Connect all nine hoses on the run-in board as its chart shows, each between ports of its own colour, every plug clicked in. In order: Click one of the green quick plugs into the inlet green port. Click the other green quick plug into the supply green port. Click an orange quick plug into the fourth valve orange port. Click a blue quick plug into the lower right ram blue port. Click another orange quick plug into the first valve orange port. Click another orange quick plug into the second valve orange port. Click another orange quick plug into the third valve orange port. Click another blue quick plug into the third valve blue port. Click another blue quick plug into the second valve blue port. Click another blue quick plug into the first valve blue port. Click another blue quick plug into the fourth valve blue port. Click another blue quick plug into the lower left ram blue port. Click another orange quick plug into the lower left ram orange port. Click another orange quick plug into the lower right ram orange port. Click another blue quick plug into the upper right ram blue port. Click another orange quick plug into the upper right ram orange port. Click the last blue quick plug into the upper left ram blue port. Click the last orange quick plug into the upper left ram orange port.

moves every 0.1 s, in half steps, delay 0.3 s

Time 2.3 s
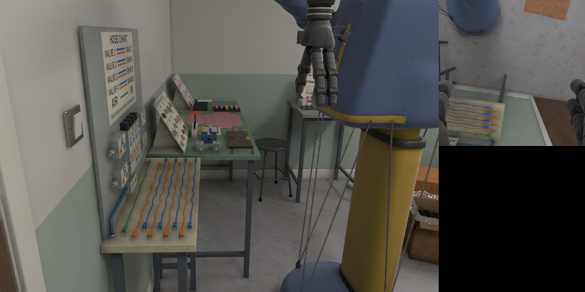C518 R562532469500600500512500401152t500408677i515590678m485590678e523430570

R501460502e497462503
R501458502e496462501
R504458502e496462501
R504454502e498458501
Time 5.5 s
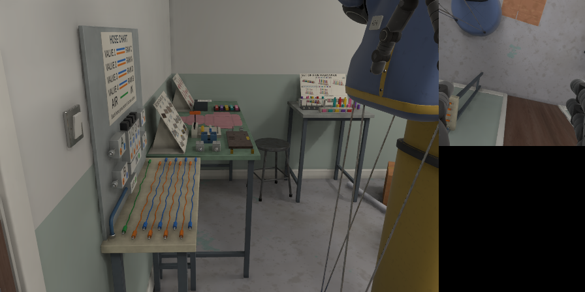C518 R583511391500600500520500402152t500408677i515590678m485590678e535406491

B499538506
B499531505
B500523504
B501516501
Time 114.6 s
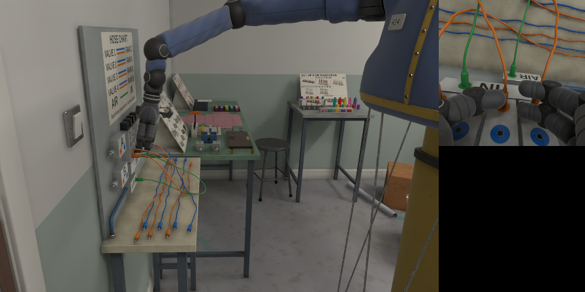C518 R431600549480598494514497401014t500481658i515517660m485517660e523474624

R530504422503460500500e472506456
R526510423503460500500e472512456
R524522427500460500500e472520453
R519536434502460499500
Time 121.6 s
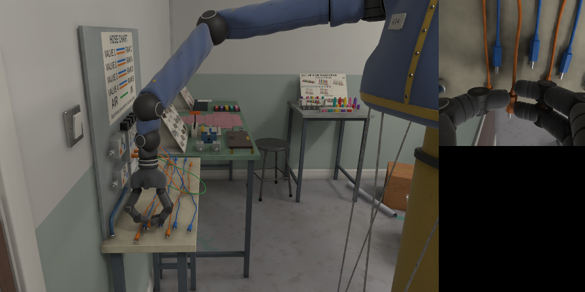C518 R448638480500598483600501504004t500486659i515512659m485513661e501489570

R501432533502532499500t500510494i500493497m500490495e508480542
R499420537500536500500e510472548
R498422548502540499500t500511493i500493496m500489494e515474554
R497428554502540499500t500512493i500492496
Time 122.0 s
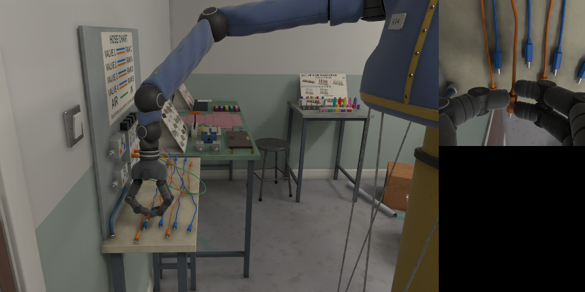C518 R447631484498598483600501493003t500486659i515511660m485513661e502486576

R497442564502540499500m500488494
R493446572502540499500t500513492i500492495
R493454580502540499500i500491495m500487493
R495460583500538500500t500514491
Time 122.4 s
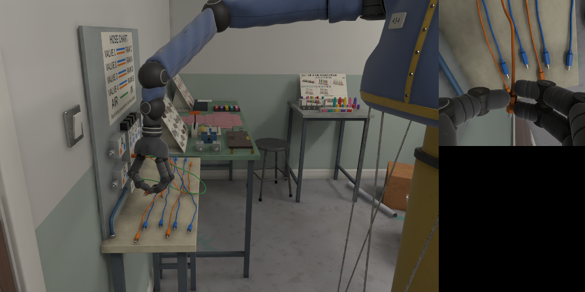C518 R446613495493598484592501462003t500486659i515511660m485513661e506476592

R495466586500540500500e528496557
R493468587502540499500i500490494m500486492
R493474587502540499500t500515490i500489494
R494482589502540499500
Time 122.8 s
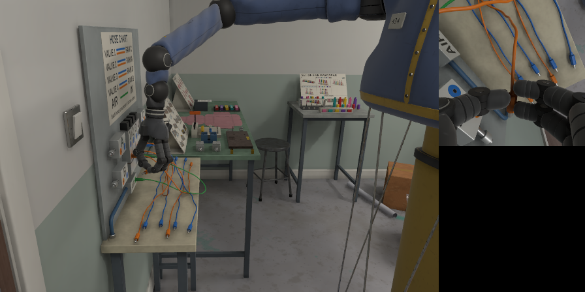C518 R444605510489598486580501440003t500487659i515511660m485513661e511474604

R494490592502540499500
R491494592500540500500t500516489i500488493m500484491e526508538
R493498593500538500500
R494500592502538499500t500517489
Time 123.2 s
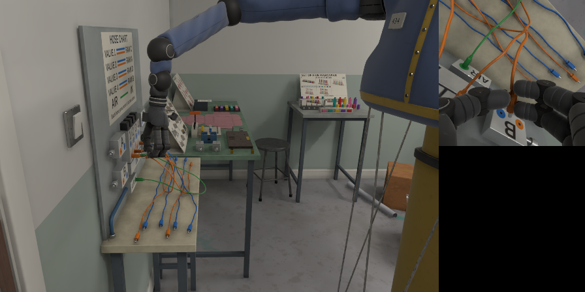C518 R442599532486599491556500417003t500487659i515511660m485513661e520472620

R495508586502538499500t500516489
R492514576503538500500t500515490i500490494m500486492
R485520558501532502500t500516489i500488493m500485491
R483520539501524502500t500518488i500487493m500483491
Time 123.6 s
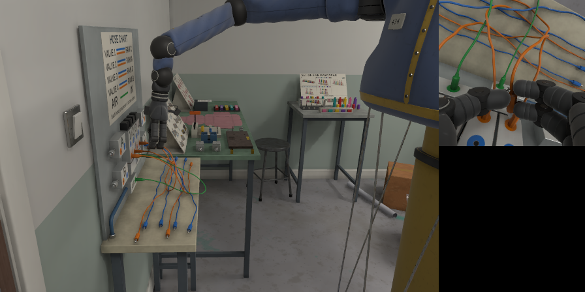C518 R440599550484599494533500406003t500487659i515511660m485513661e526472627

R481518521502516499500
R481510508500508500500t500514491i500490495m500486493
R484504500
R492500499e480510475
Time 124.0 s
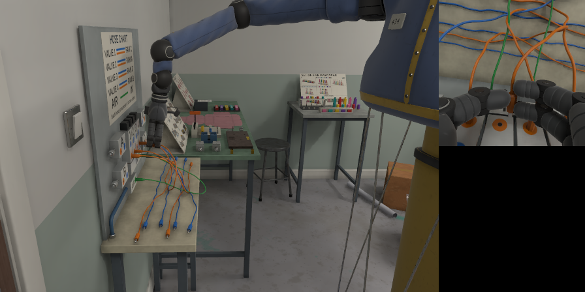C518 R436603563483599498511500401003t500487659i515511660m485513661e529475631

R497498497
hold
hold
R503500497
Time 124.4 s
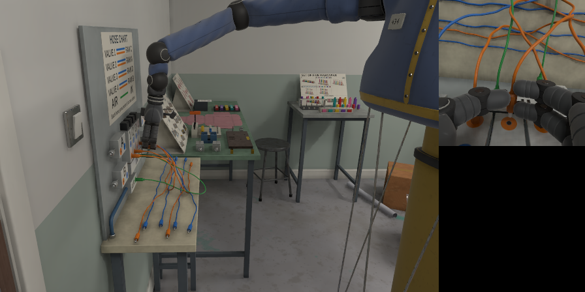C518 R433604565483599499507500400003t500487660i515511660m485513662e527475629

hold
R499500496501502502500
R496500495
R493500495501502504500
R493500498501504504500
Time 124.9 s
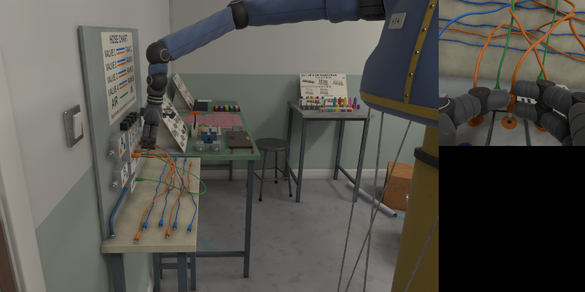C518 R432605565483598499507500400003t500487660i515511660m485513662e527475629

R493500498
R492498496
R492498496
R493498498
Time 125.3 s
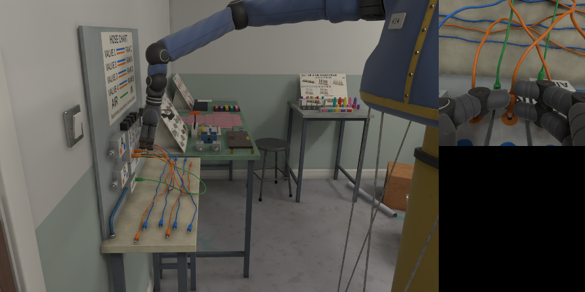C518 R430605565481598500505501400003t500487660i515511660m485513662e527475628

Rt500516489i500489493m500485491
Rt500518488i500487492m500483490
Rt500519487i500486492m500482490
hold
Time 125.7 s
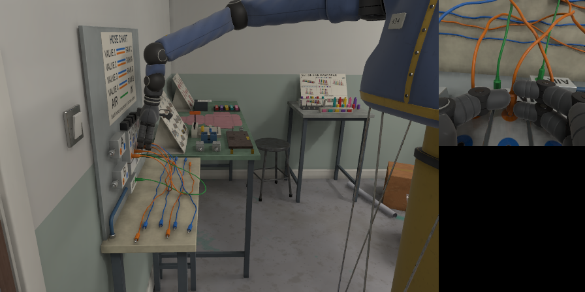C518 R428605564481598500505501400003t500487660i515511660m485513662e526475627

R499500498
R496498498i500486491m500482489
R493498498
R489498496
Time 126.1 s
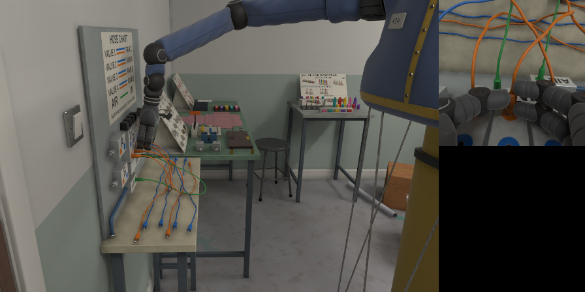C518 R428605564481598500505501400003t500487660i515511660m485513662e526475627

R485498497
R482496497
R483496498
R488496497
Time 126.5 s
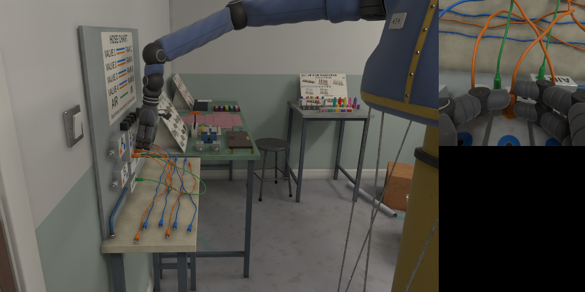C518 R427605564481598500505501400003t500487660i515511660m485513662e525475626

R503498500
R503498497
R503498497500500500500
hold
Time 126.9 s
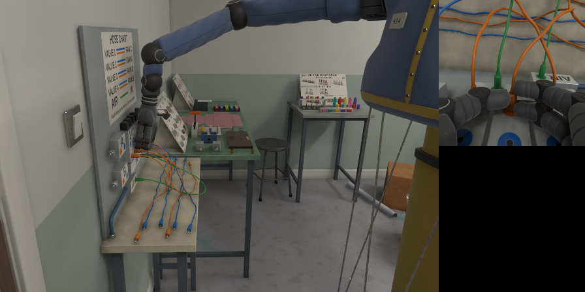C518 R426605565481598500505501400003t500487660i515511660m485513662e525476626

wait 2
R505498496
hold
Rt500514490i500491494m500487492
Rt500503496i500500498m500496496
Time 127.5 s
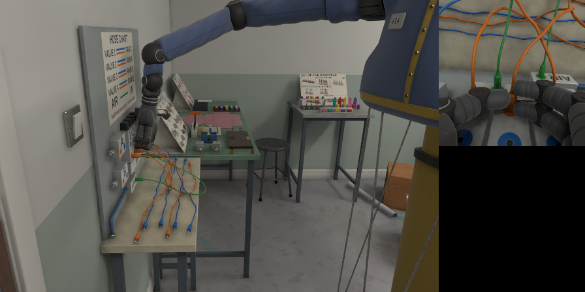C518 R426605565480598500505501400003t500487660i515511660m485513662e525476626

Rt500496499i500506500m500503498
Rt500494499i500507500m500504498
R506498498t500494500i500507501m500505499
Rt500497500i500503500m500503500
Rm500501500
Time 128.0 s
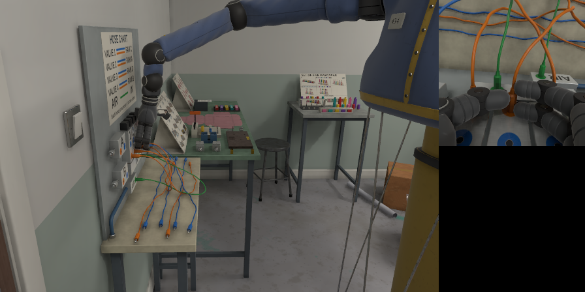C518 R426604564481598500505501400008t500484658i515515660m485515660e525476626

R503498497i500499500
R507488497
R512478496
R517478492500496500500
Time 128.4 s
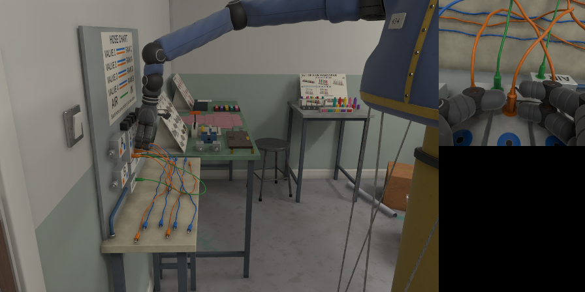C518 R427604564481598500505501400014t500481658i515518660m485517660e525476626

R520486487500492500500t500501500
R527490470500486500500
R534490453499478498500
R544492434499470498500
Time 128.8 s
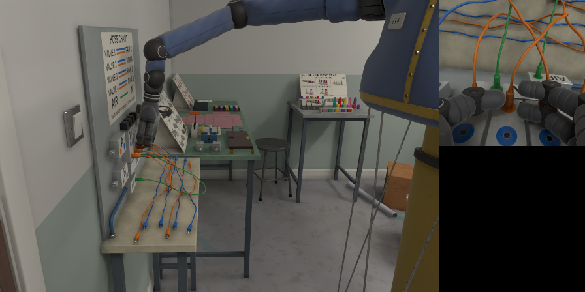C518 R429601564480598499507501400014t500481658i515517660m485517660e526474628

R551494420502464499500e480502475
R560496411502462499500
R560498408500460497500
R561504410499460498500
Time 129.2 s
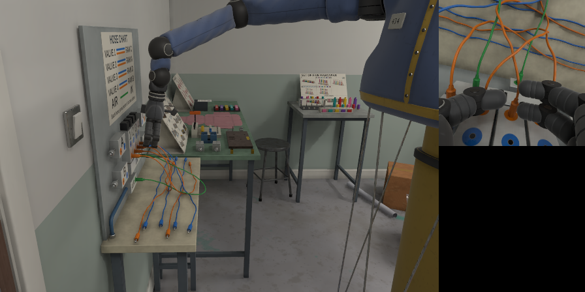C518 R437599551481598495528501404013t500482658i515517660m485517660e526473627

R560512411499460498500e478514466
R558522415499460498500
R555532418499460498500
R554554426500460497500
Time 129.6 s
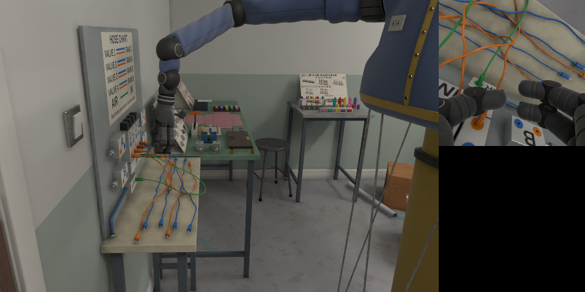C518 R448600534483598491551501414013t500482658i515517660m485517660e523473624

R546560430500460500500
R549570433500460500500e474544452
R547574434500460500500e474544449
R547574434499460498500e476546448
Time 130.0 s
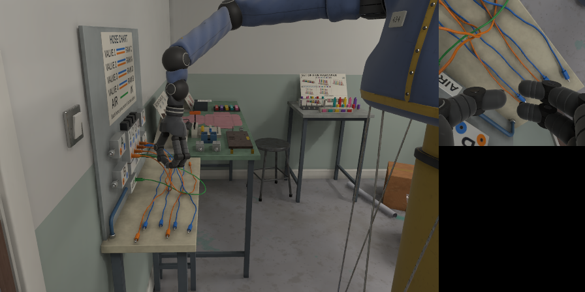C518 R459608518488598487574501433013t500482658i515517660m485517660e519476616

R546572435499462498500
R546574435500462500500
R542570438500462500500
R539560446500468500500
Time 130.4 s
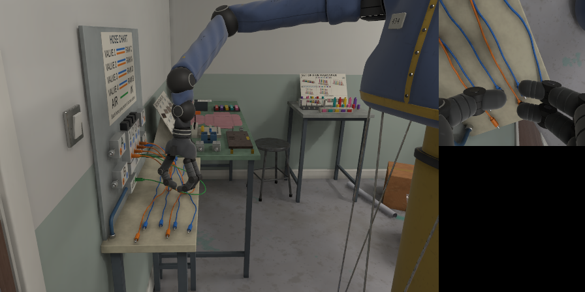C518 R468624504493598484590500457013t500482658i515517660m485517660e513483606

R532548457498474501500
R523534468498482501500
R515522480500488500500e495518478
R510510490
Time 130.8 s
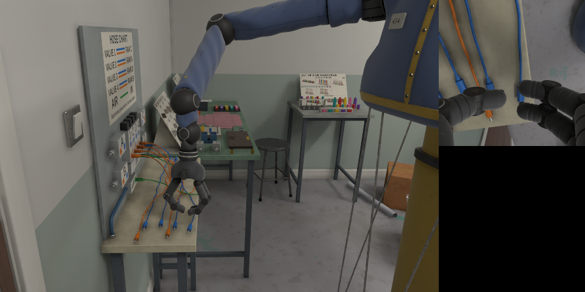C518 R477639491497599483599500483013t500482658i515517660m485517660e508493592

hold
hold
hold
hold
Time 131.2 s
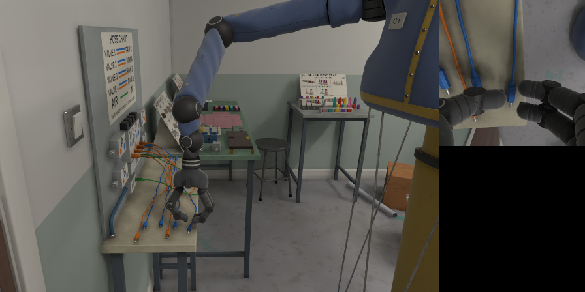C518 R478642489498599483599500489013t500482658i515517660m485517660e507494589

hold
R502500499
hold
R503500500
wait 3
R503502497
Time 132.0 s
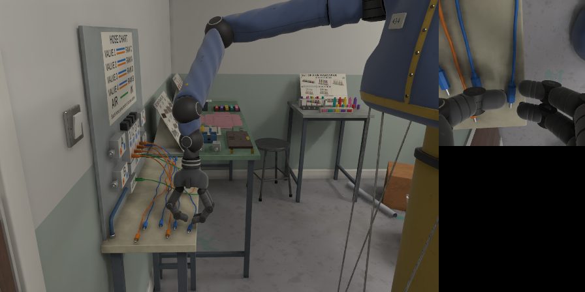C518 R478642489498599483599500489013t500482658i515517660m485517660e507494589

R502504496
R502508496500502497500
R502510496499502496500
R502510496
R502510496500502497500
R502510496
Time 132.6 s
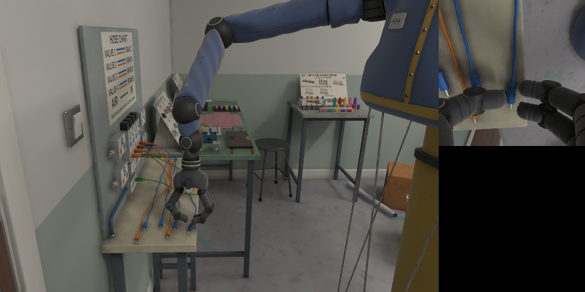C518 R478643489499599483599499488013t500482658i515517660m485517660e507494588

R503512497
R503512497
R502512499500500500500
R503498500
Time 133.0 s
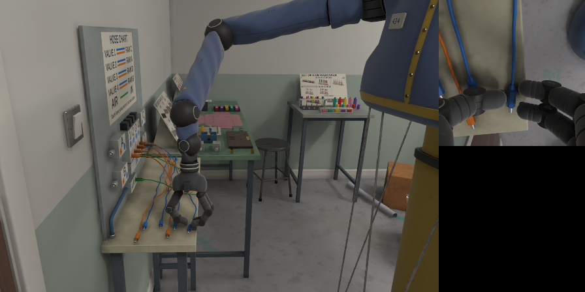C518 R478645488501598483599497487013t500482658i515517660m485517660e507496587

hold
Rt500499501
hold
R503500497
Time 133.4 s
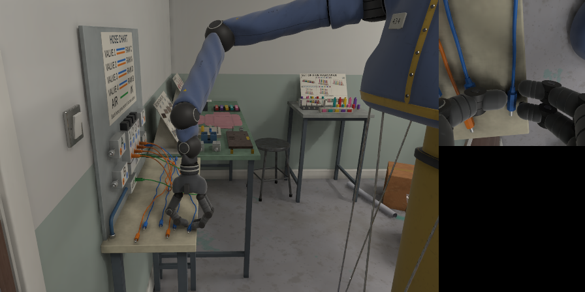C518 R478646489500598483599497487012t500482658i515517660m485517660e507497587

hold
hold
hold
R503504497t500501500i500499500
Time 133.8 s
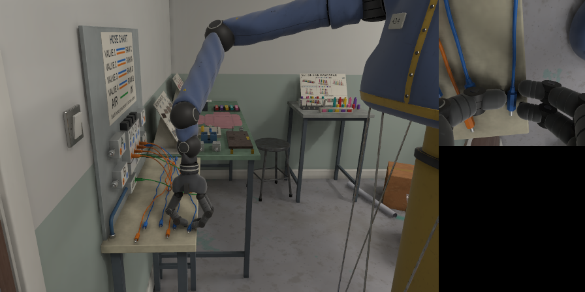C518 R478646489501598483599497487013t500482659i515517660m485517660e507497587

Rt500505500i500495500m500495500
hold
Rt500504500i500495500
Rt500504500i500495500m500495500
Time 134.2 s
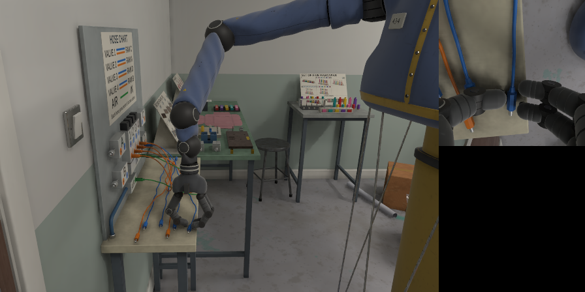C518 R478646488501598483599497487012t500483659i515517660m485517660e507497587

Rt500499500i500495500m500499500
Rt500503498i500496498m500496498
Rt500511493i500491494m500490495
Rt500517489i500487491m500486492
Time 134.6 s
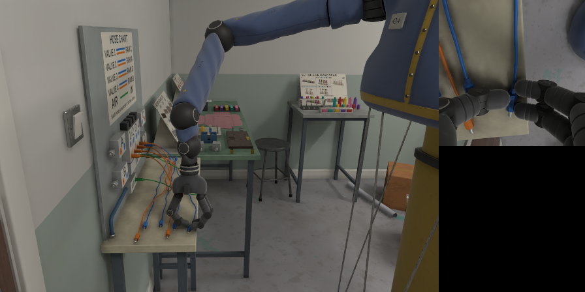C518 R478647488501598483599497487004t500486659i515512661m485514660e507497587

R502496499t500518488i500485491m500485491
R503490500
R503482497t500518488m500484491
R503476497
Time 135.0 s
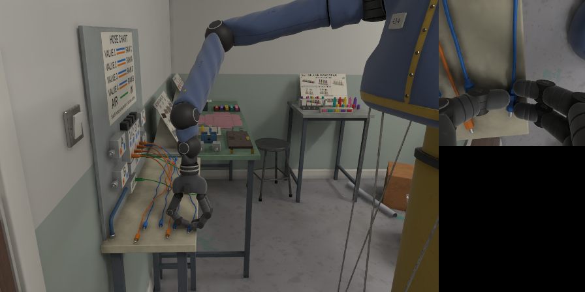C518 R478647488501598483599497487003t500486659i515511661m485513660e507497587

R503470497
R503468497
R503476497
hold
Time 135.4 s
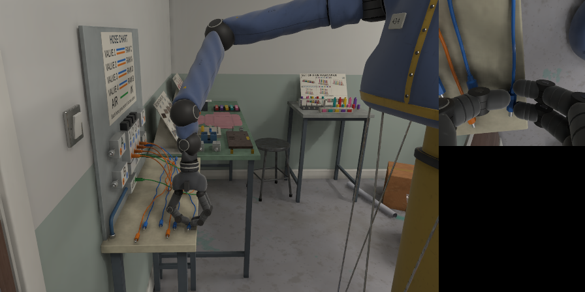C518 R478643489501598483599497487003t500486659i515511661m485513661e507496588

hold
R503498500
R499492506500504500500
R494484512500508500500
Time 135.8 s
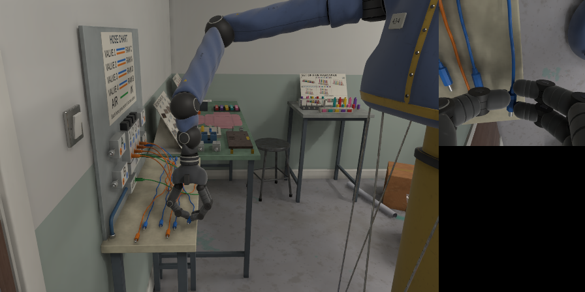C518 R478639488501598482599497487003t500487659i515511661m485513661e507493589

R487470526500516500500
R482456538500524500500
R474444551501532502500e518476552
R472436558501538502500e521470555
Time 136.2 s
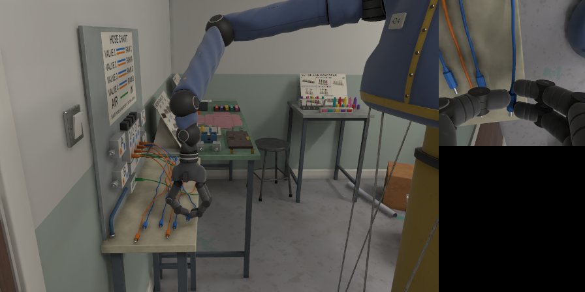C518 R477636491500598482599497483003t500487659i515511661m485513661e508492591

R470430562500540500500
R470428562500540500500
R469430563503540500500
R468430562503540500500
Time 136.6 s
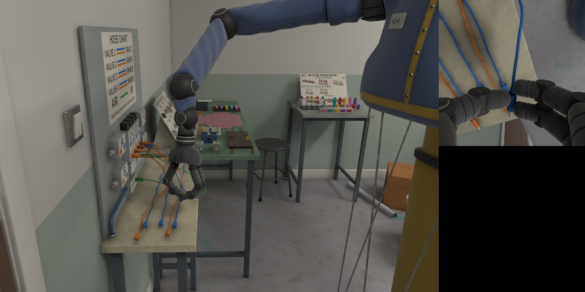C518 R471624502495598483591498460003t500487659i515511661m485513661e511486602

R468434562503540500500
R467436565503540500500e523478538
R465444569503538500500e523482535
R461454572500538500500e522488534
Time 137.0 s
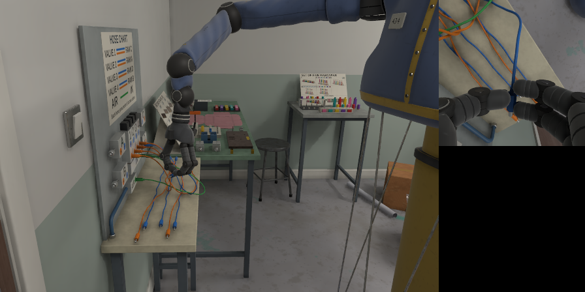C518 R463608518489598486573498432003t500487659i515511661m485513661e519477617

R460468578500540500500e521496529
R458478582503540500500e520502525
R455478585503540500500e516502520
R458488585503540500500e514506517
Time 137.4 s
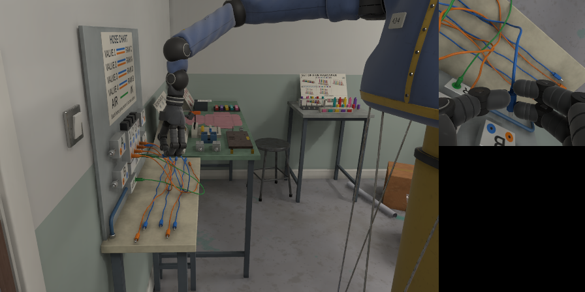C518 R455599531486598489554498416003t500487659i515511661m485513661e523473624

R458490582503540500500e509510511
R453480579501538502500
R458488567503530500500
R460490550503524500500
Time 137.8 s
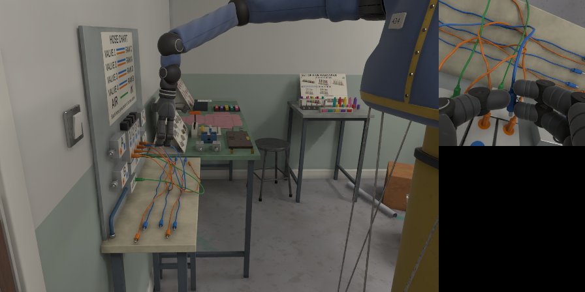C518 R446595550484598494528499404003t500487659i515511661m485513661e528471630

R466494528503516500500
R473496514501508502500
R483498504
R492498499501502502500
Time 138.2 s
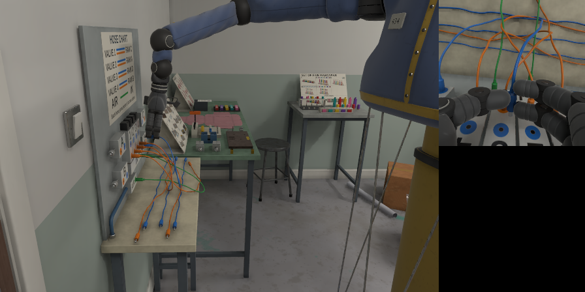C518 R435593564483599499506500400003t500487659i515511661m485513661e530471632

hold
hold
R503500497
hold
